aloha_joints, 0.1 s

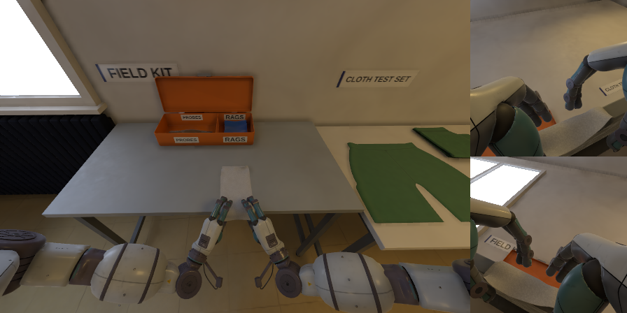R joints 56 50 -100 113 -93 -71 127, 519 -52 811, 85 41 -34, 30 15 94, 74, tips 21 12 153, 30 107 155, 6 106 154. L joints 66 45 -112 113 -87 -81 125, 519 36 812, 86 -39 -33, -30 13 -95, 65, tips 22 -17 153, 30 -101 155, 6 -105 154. Torso joints 482. Base. Head 0 45. Camera 196 0 1448, 71 0 -71, 0 -100 0
[1.151, 0.789, -1.963, 1.969, -1.516, -1.407, 2.185, 0.55, 0.022, -0.017, 0.153, 0.030, -0.101, 0.155, 0.006, -0.105, 0.154, 0.984, 0.867, -1.743, 1.975, -1.618, -1.236, 2.219, 0.62, 0.021, 0.012, 0.153, 0.030, 0.107, 0.155, 0.006, 0.106, 0.154, 0.482, 0.000, 0.000, 0.000, 0.001, 0.786]

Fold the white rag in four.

[1.149, 0.793, -1.961, 1.981, -1.513, -1.410, 2.173, 0.50, 0.022, -0.020, 0.153, 0.030, -0.097, 0.155, 0.006, -0.099, 0.154, 0.986, 0.873, -1.748, 1.986, -1.617, -1.239, 2.213, 0.53, 0.021, 0.017, 0.153, 0.030, 0.098, 0.155, 0.006, 0.101, 0.154, 0.482, 0.000, 0.000, 0.000, 0.001, 0.786]
